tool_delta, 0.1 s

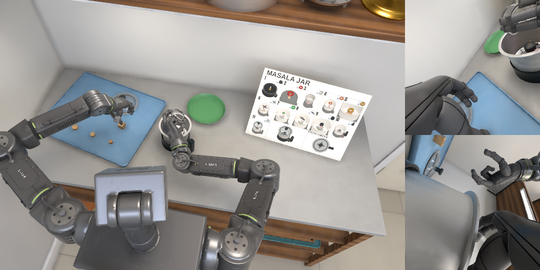R -57 926 692, 32 5 95, -87 -37 31, 51, tips 12 7 104, 20 72 105, 5 69 105, -8 35 47, -18 35 43. L -262 942 696, 0 100 0, -50 -1 -87, 44, tips 13 -11 105, 20 -68 105, 5 -68 105, -8 -34 55, -18 -33 50. Base. Camera 1082, 4 83 55, 100 -5 0

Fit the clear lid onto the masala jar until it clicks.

R500500500500500500486t501514499i499492500m500492499r500500500l500500500 L500500500500500500501t500500500i500500500r500500499l501500499 B500500500
